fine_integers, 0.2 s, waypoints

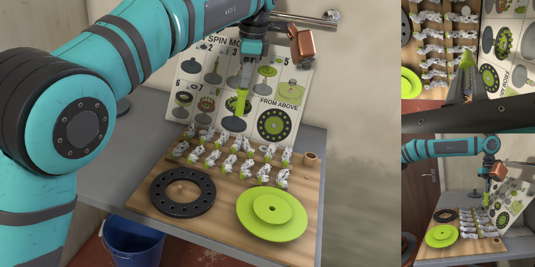R 813 -225 212, 0 0 -100, 98 19 0, 11. Camera 53 -305 545, 80 20 -56, 28 -96 7
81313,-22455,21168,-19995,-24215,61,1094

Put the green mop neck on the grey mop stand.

82131,-14333,21523,-21053,-23347,-52,1
